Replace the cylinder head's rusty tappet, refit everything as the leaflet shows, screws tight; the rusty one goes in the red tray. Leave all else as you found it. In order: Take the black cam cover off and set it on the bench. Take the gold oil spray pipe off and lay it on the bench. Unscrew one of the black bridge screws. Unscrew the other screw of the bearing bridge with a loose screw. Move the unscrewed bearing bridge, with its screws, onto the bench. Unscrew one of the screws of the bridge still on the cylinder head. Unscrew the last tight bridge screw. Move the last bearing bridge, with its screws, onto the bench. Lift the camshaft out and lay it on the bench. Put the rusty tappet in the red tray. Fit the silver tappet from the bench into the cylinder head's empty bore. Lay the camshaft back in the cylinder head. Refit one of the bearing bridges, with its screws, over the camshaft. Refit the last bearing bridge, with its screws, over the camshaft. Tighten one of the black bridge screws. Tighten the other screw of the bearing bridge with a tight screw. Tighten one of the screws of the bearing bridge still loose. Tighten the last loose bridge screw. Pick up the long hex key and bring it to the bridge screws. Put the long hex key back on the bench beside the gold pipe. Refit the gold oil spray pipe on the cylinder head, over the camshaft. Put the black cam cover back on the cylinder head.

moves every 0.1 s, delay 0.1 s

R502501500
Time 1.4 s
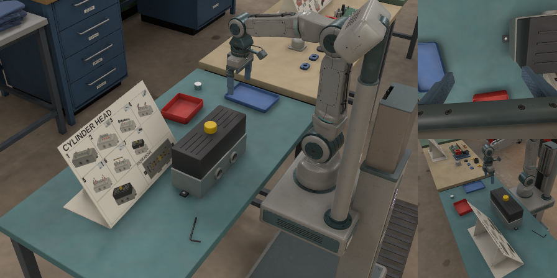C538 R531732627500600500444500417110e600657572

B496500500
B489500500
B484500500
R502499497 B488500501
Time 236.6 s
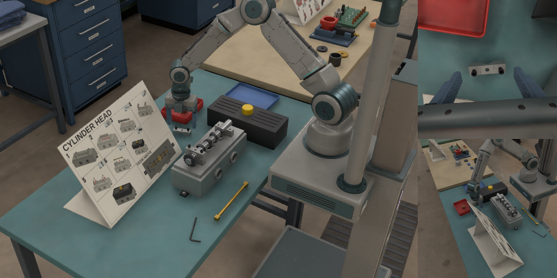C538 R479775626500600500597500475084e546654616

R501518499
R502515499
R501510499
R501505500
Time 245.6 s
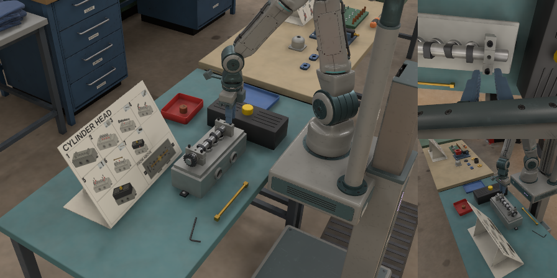C538 R522745593500600500540500591022e586622589

R502507499500500500500
R502507500
R502505501
hold
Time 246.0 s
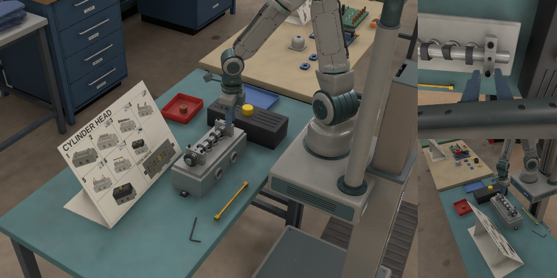C538 R522747592500600500540500591022e584623591

R502501500
R502500500
hold
R502499501500504500478
R502499501500525500500
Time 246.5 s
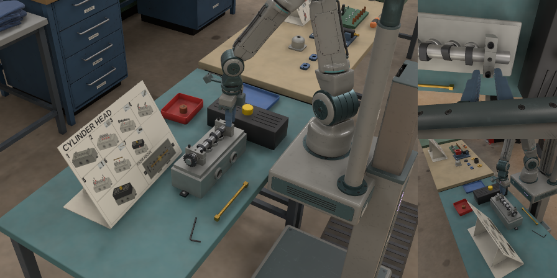C538 R522748592500600500540500591022e584623592

R502499500500547500500
R502500500500556500500
R502500500500558500500
R502500500500559500500
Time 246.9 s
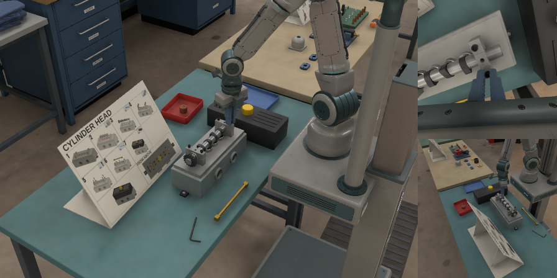C538 R522748593500600500584500554008e583622588

R502500500500559501500
R502500500500559501500
R502500500499559500500
R502500500499558500500
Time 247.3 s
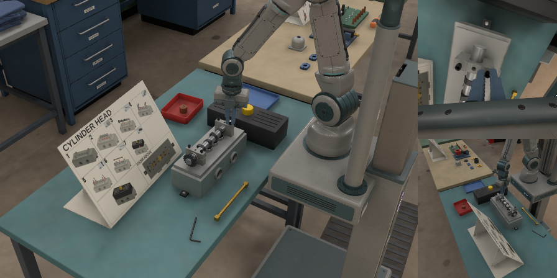C538 R522748593500600501595501468008e582622584

R501500500500558500500
R501500500500559500500
R501500500499559500500
R501500500500559501500
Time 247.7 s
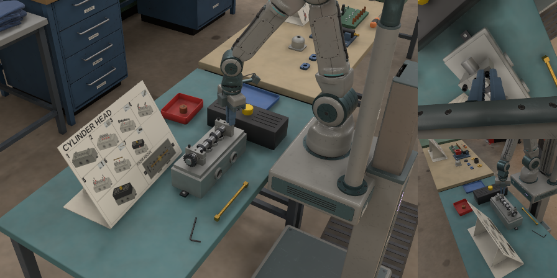C538 R522748593500600500535500406008e581622581

R501500500500559501500
R501500500500559501500
R501500500499559500500
R501500500499559500500
